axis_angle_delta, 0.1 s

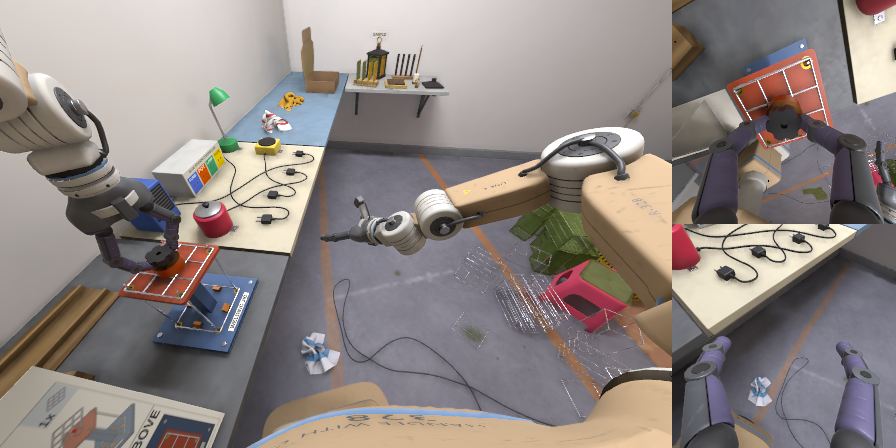R 529 -146 81, 73 29 -61, 37 -93 0, 126, tips 0 -72 146, 0 71 147. L 403 233 234, -1 0 -100, 77 -64 -1, 29, tips 0 23 145, 0 -22 146. Base. Camera 101 -18 556, 68 -16 -72, -23 -97 0

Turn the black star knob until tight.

right position: 0.0 0.0 0.0; gripper: 12.6; thumb: 0.0 -0.1 0.0; index: 0.0 0.0 0.0
left position: -0.1 0.1 0.0; rotation: 0.05 -0.24 0.97 2.5; gripper: 1.4; thumb: 0.0 -2.4 -1.0; index: 0.0 3.9 -2.0
base: 0.0 0.0 0.0
